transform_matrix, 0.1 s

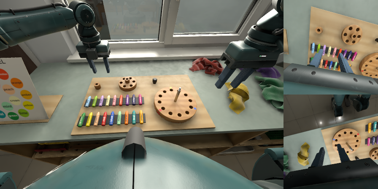R 340 -285 239, 0 0 -100, 0 100 0, 41. L 523 161 175, 0 0 -100, 0 -100 0, 50. Base. Head -3 49. Camera 108 -4 467, 66 -3 -75, -5 -100 0
right matrix: -1.000 0.000 0.000 0.340 0.000 1.000 0.005 -0.285 0.000 0.005 -1.000 0.239; gripper: 0.041
left matrix: 1.000 0.000 -0.003 0.523 0.000 -1.000 -0.001 0.161 -0.003 0.001 -1.000 0.175; gripper: 0.050
base: 0.000 0.000 0.000
head: -0.051 0.850

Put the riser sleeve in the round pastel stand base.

right matrix: -1.000 0.001 0.000 0.337 0.001 1.000 0.000 -0.313 0.000 0.000 -1.000 0.242; gripper: 0.029
left matrix: 1.000 0.000 -0.004 0.544 0.000 -1.000 -0.010 0.192 -0.004 0.010 -1.000 0.137
